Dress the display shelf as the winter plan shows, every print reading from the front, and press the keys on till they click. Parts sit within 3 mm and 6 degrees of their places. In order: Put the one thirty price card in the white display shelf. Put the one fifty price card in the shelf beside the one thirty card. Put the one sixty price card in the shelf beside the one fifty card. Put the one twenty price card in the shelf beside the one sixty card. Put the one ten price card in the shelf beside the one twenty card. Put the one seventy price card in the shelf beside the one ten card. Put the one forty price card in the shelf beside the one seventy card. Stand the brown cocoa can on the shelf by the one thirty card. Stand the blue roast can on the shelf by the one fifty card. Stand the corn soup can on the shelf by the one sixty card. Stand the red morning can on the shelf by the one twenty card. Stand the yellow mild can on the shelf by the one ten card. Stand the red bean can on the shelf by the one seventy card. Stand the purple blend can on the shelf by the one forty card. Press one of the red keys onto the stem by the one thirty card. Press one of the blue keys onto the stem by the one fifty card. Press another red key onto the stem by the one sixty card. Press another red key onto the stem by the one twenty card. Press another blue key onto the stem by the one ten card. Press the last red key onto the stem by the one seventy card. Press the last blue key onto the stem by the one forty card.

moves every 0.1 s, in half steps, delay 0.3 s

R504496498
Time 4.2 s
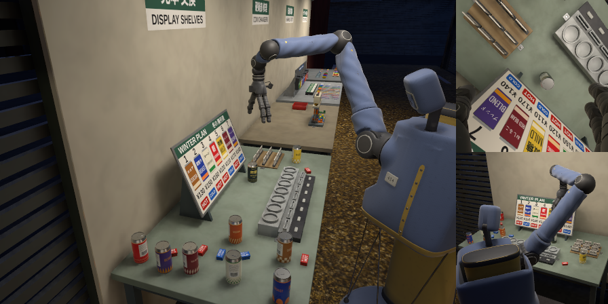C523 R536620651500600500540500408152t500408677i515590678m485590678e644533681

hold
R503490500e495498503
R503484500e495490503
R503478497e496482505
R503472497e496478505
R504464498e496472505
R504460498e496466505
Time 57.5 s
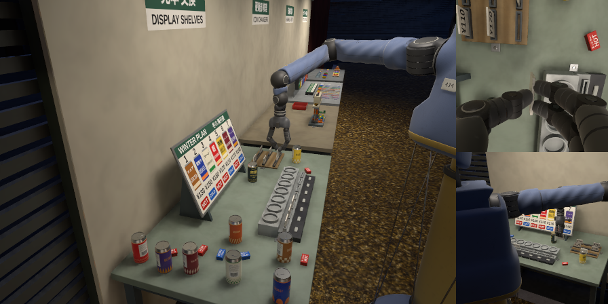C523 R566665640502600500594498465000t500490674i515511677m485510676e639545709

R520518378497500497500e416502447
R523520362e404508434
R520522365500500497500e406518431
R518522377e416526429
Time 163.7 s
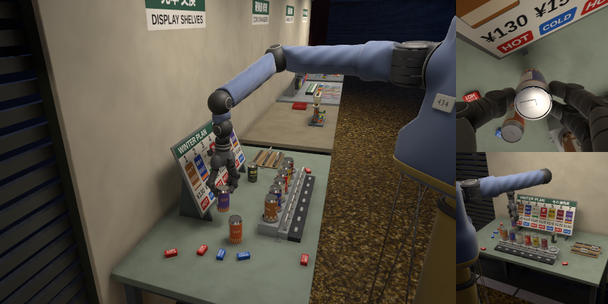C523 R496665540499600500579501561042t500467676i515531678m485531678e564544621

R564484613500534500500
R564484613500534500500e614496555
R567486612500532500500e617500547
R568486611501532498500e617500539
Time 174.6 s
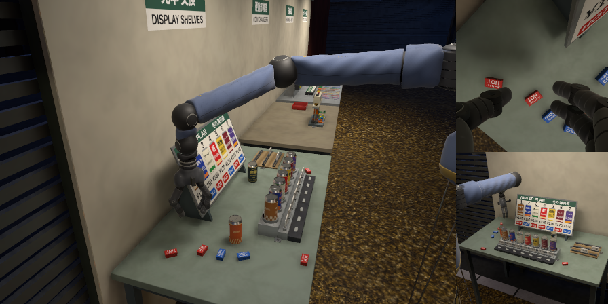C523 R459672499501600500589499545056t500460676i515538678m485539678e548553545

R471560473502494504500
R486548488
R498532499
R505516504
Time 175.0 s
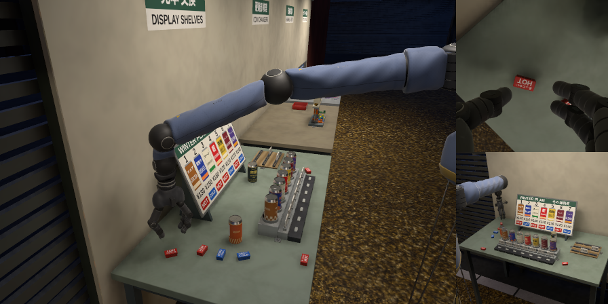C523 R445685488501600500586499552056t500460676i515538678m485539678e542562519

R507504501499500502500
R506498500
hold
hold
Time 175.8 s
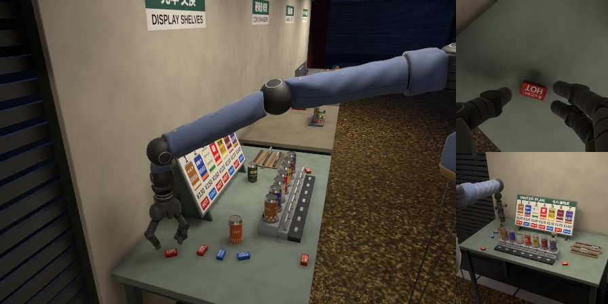C523 R443692487500600500585500552056t500460676i515538678m485539678e543566517

R510496503
hold
hold
hold
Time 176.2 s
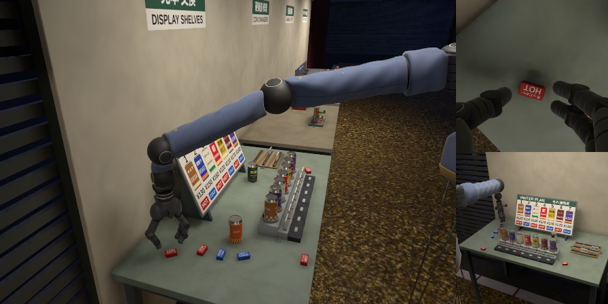C523 R444692488500600500585501552056t500460676i515538678m485539678e543565519

R503506497500498500500
R501518496m500499500
R501526496t500504500i500497500m500497500
R501528498t500503500
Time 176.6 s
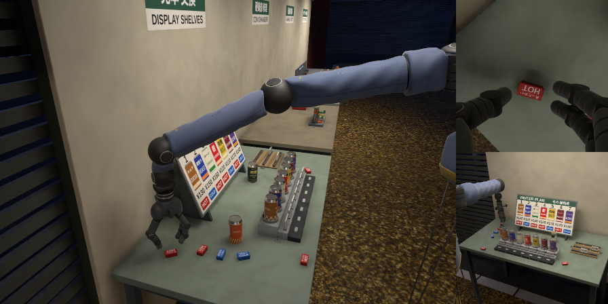C523 R444692488500600500585500553056t500460676i515538678m485539678e543566518

R504524498t500506499i500496499m500496499
R506516500t500513497i500490498m500490498
R507506501t500506500i500493500m500493500
Rt500509501i500490501m500490501
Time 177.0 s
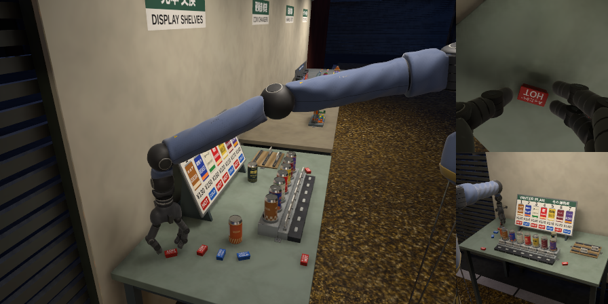C523 R444699487500600500585500553051t500463676i515536678m485536678e543571512

R506498500t500503500i500499500m500497500
Rt500514496i500493498m500490497
R506500500t500523490i500487495m500481493
Rt500523490i500487495m500480493
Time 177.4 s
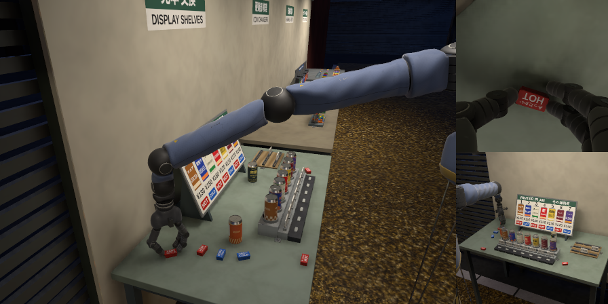C523 R444700487500600500585501553037t500470677i515527678m485531679e543571512

R508496499t500524491i500487496m500474493
R510480501502502501500t500522492i500493498m500472492
R517464501500504500500m500471492
R537450506500512500500t500519493i500498500m500467490
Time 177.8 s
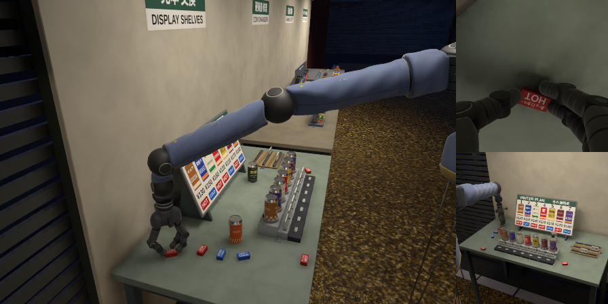C523 R443701487500600500585500553027t500475674i515515673m485534678e543571512

R559444508500520500500i500498500m500466489
R576442512498526499500t500517495i500500501m500467490
R592442512500532497500t500513496i500503502m500470491
R606444514500540497500t500510497i500506503m500474493e532482601
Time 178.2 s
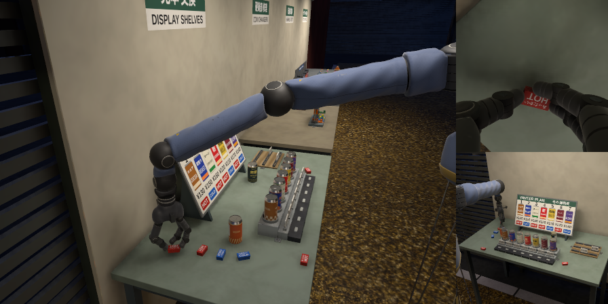C523 R448693488499600500588501547023t500478674i515510672m485536679e545565530

R612448514498546496500t500507498i500508503m500478494e538484598
R615450516498550496500t500505498i500509502m500481495e540476592
R615452516498554496500e538470579
R616454518498556496500m500484496e537460571
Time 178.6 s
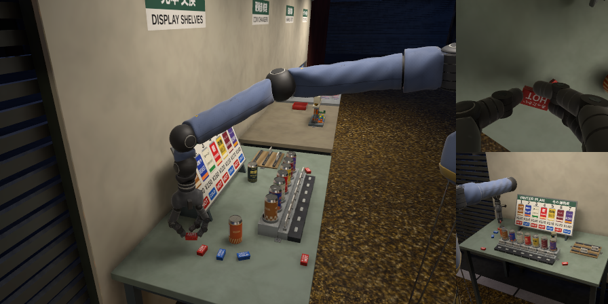C523 R469681491499600500598501522026t500475676i515513674m485535679e553559555

R616460518498556496500t500509497e539464568
R616462518497558495500m500486496e544484566
R616464518497560495500e551494570
R615464519498560496500
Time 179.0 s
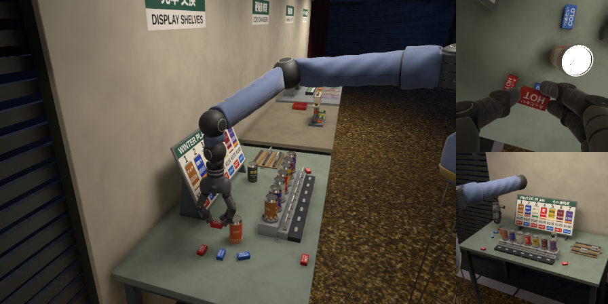C523 R494671495499600500598500481032t500472676i515520676m485532679e564550574

R617468520498560496500
R617472520497558495500
R619482520497558495500
R620492523498558496500e561496558
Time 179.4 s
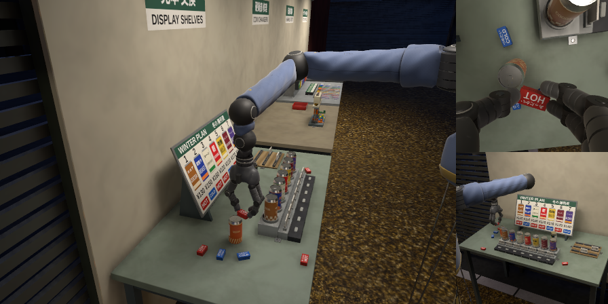C523 R519663499500600498580499440032t500472676i515520676m485532679e576549590

R621506524497556497500e565498556
R617524526497552497500e567502554
R607548531497548497500
R586568531497546497500
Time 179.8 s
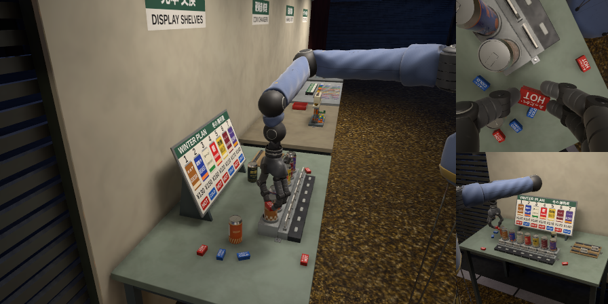C523 R545660504500600496546497411032t500472676i515521676m485532679e590548603

R559586529497540497500
R533592523498532499500
R512580513500524500500
R503560505500516500500
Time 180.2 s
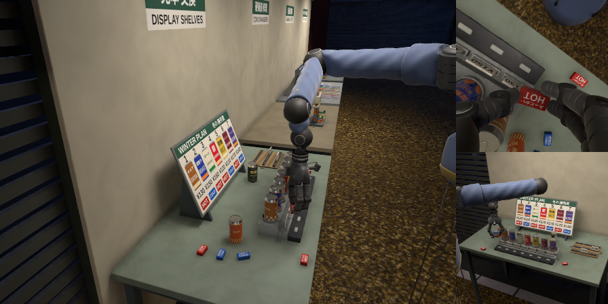C523 R566673511499600495511495401032t500472676i515521676m485532679e601551611

R502538501499508502500
R503518500499502502500
hold
hold
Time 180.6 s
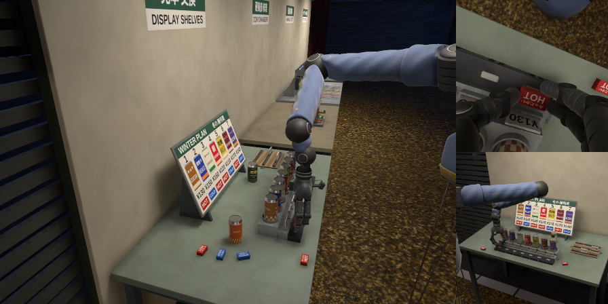C523 R568690514499600495494495400032t500472676i515521676m485532679e600556610

hold
R501498498
hold
hold
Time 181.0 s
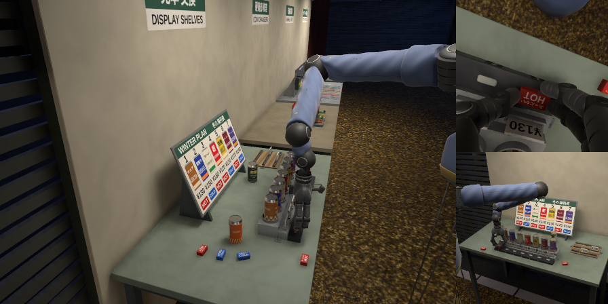C523 R568691515498600494494494400032t500472676i515521676m485532679e600556610

R501498496
hold
hold
R501496498
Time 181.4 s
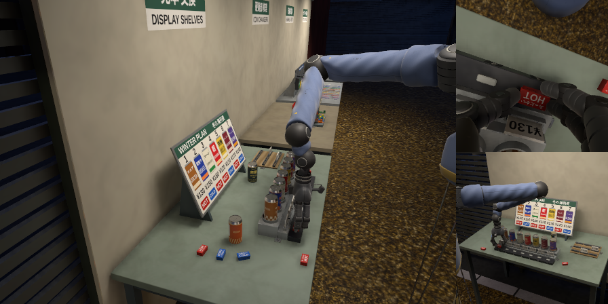C523 R568692514498600494494494400032t500472676i515521676m485532679e600556610

R500498497501502498500
R497500497504502498500
R497502497504502498500
R501506498
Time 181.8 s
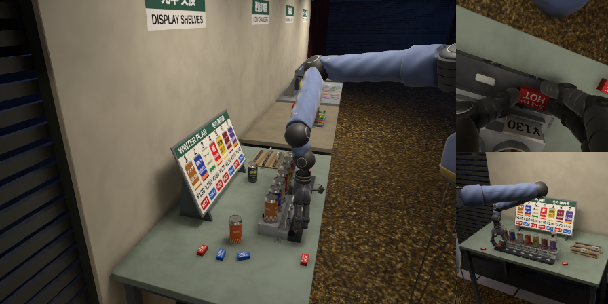C523 R567692514499600495494495400032t500472676i515521676m485532679e599556609

R504508498
R504508498
R503510500t500510498i500499500m500483496
R501512498
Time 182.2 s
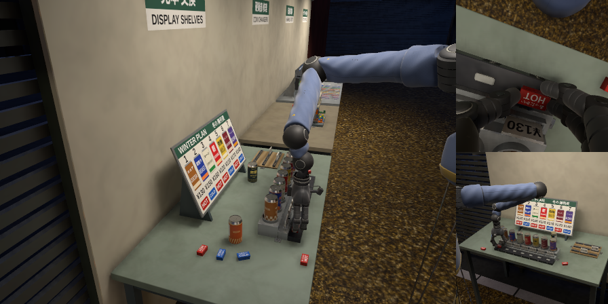C523 R567693514500600497493497400032t500473676i515521676m485533679e597557608

R501498498t500511498i500498500m500482496
Rt500514496i500497499m500484496
hold
Rt500515495m500483496
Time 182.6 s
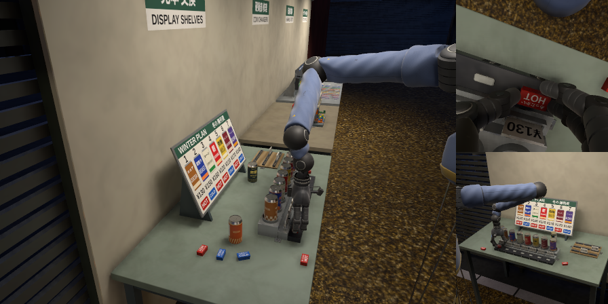C523 R567693514499600497493497400031t500473676i515520676m485533679e597557608

Rt500515495i500498500m500481496
hold
Rt500516495i500498500m500480495
R504498495t500517494i500498499m500479494
